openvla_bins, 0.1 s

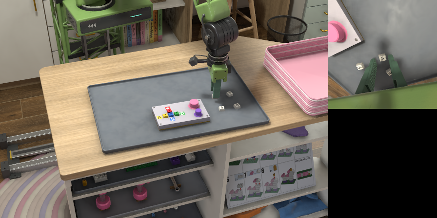R 177 -52 1629, 1 78 63, -10 -63 77, 31. Base. Camera 1004, 0 -78 -63

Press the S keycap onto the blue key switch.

128 130 130 128 128 128 63 128 128 128
